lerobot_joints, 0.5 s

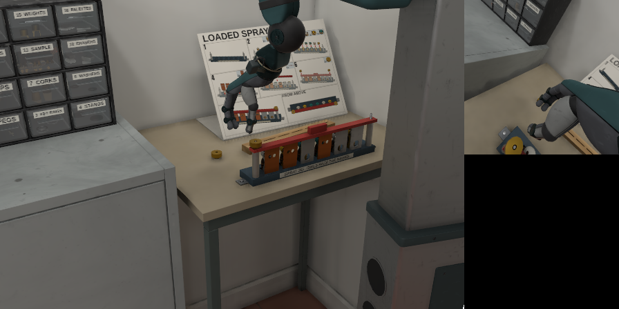R joints -40 73 123 -48 15, 330 258 123, -15 8 -99, 88 47 -10, 38, tips 15 21 124, 24 74 125, 7 74 125. Torso joints 942. Base. Camera -722 516 551, 89 -20 -42, -23 -97 -2
{"j1.pos": -40.1, "j2.pos": 73.0, "j3.pos": 123.3, "j4.pos": -48.5, "j5.pos": 15.0, "grip.pos": 40, "thumb_x.pos": 14.8, "thumb_y.pos": 20.7, "thumb_z.pos": 124.0, "index_x.pos": 23.7, "index_y.pos": 73.6, "index_z.pos": 125.4, "middle_x.pos": 6.8, "middle_y.pos": 73.9, "middle_z.pos": 124.9, "t1.pos": 941.8, "forward.pos": 0.0, "left.pos": 0.0, "turn_left.pos": 0.0}

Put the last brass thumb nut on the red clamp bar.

{"j1.pos": -37.0, "j2.pos": 84.5, "j3.pos": 101.0, "j4.pos": -41.7, "j5.pos": 1.1, "grip.pos": 39, "thumb_x.pos": 14.9, "thumb_y.pos": 20.5, "thumb_z.pos": 124.0, "index_x.pos": 23.7, "index_y.pos": 73.3, "index_z.pos": 125.3, "middle_x.pos": 6.8, "middle_y.pos": 74.0, "middle_z.pos": 124.8, "t1.pos": 941.9, "forward.pos": -0.1, "left.pos": 0.0, "turn_left.pos": 0.0}
